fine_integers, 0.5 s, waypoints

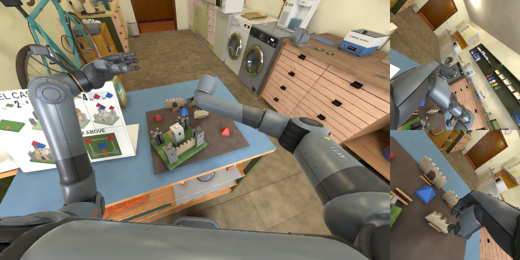R 694 -1 101, 8 -19 -98, 93 37 0, 24, tips 17 27 123, 25 67 125, 6 67 125, -13 40 66. L 548 240 395, 27 -96 3, -95 -26 15, 96, tips 17 13 122, 29 -106 123, 6 -107 125, -18 -107 121. Base. Head 3 52. Camera 125 4 590, 62 4 -78, 6 -100 0
69376,-93,10075,16680,24496,-1706,2395,1674,2658,12322,2536,6722,12453,560,6685,12478,-1312,4031,6638,54800,23990,39458,14293,-9254,13181,9600,1686,1262,12196,2906,-10595,12350,560,-10687,12460,-1799,-10703,12098,0,0,0,583,8998

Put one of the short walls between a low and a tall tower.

69433,-166,7446,16671,24497,-1686,1956,1724,3066,12273,2535,6510,12403,560,6435,12478,-1318,4043,6600,54821,24011,39442,14291,-9254,13180,9600,1683,1261,12196,2905,-10594,12350,560,-10686,12460,-1800,-10704,12098,2,-1,-3,579,8997
